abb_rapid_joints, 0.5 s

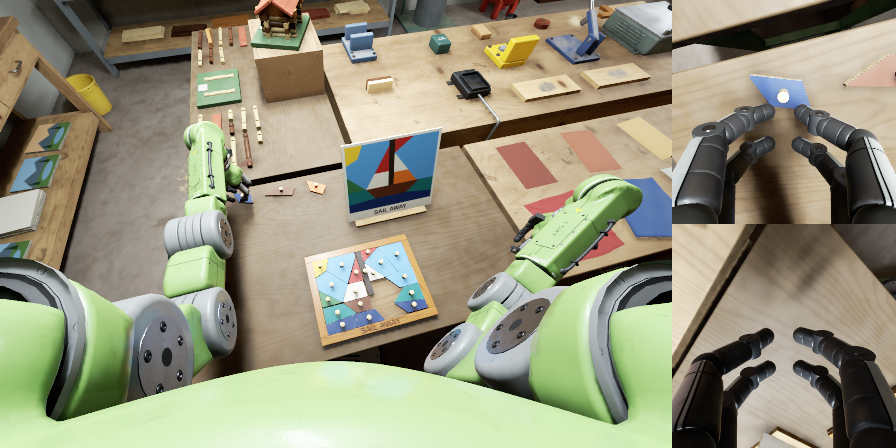R joints 48 -2 55 54 128 138 -66, 383 -536 110, 0 0 -100, -82 57 0, 17, tips 18 -16 147, 18 17 146, -18 17 146, -18 -17 147. L joints 15 19 46 25 35 -110 111, 592 339 61, 0 0 -100, 1 -100 0, 17, tips 18 17 146, 18 -16 146, -18 -16 146, -18 16 146. Torso joints 816. Base. Head 0 62. Camera 98 0 783, 47 0 -88, 0 -100 0
T_ROB_R: MoveAbsJ [48.4,-1.8,55.3,54.5,127.7,138.0,-66.1], vmax, fine, tool0;
T_ROB_R: g_MoveTo 17.0;
T_ROB_R: Set_thumb [18.4,-16.4,146.6];
T_ROB_R: Set_index [18.4,16.6,146.5];
T_ROB_R: Set_middle [-18.4,16.5,146.3];
T_ROB_R: Set_ring [-18.4,-16.8,146.5];
T_ROB_L: MoveAbsJ [15.5,19.0,46.4,25.3,35.4,-110.1,110.6], vmax, fine, tool0;
T_ROB_L: g_MoveTo 17.2;
T_ROB_L: Set_thumb [18.2,16.8,146.2];
T_ROB_L: Set_index [18.4,-16.4,146.2];
T_ROB_L: Set_middle [-18.4,-16.2,146.0];
T_ROB_L: Set_ring [-18.4,16.1,146.2];
Set_torso [815.8];
Set_base [0.0,0.0,0.0];
Set_head [0.3,62.0];

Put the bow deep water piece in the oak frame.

T_ROB_R: MoveAbsJ [48.5,-1.9,55.3,54.5,127.8,138.0,-66.1], vmax, fine, tool0;
T_ROB_R: g_MoveTo 17.1;
T_ROB_R: Set_thumb [18.4,-16.6,146.6];
T_ROB_R: Set_index [18.4,16.2,146.7];
T_ROB_R: Set_middle [-18.4,16.6,146.3];
T_ROB_R: Set_ring [-18.4,-16.6,146.7];
T_ROB_L: MoveAbsJ [15.5,23.4,38.9,23.7,32.2,-103.4,107.4], vmax, fine, tool0;
T_ROB_L: g_MoveTo 13.3;
T_ROB_L: Set_thumb [18.2,14.8,146.2];
T_ROB_L: Set_index [18.4,-13.9,145.7];
T_ROB_L: Set_middle [-18.4,-14.2,145.5];
T_ROB_L: Set_ring [-18.4,13.6,145.7];
Set_base [0.1,0.1,0.0];
Set_head [0.4,61.8];
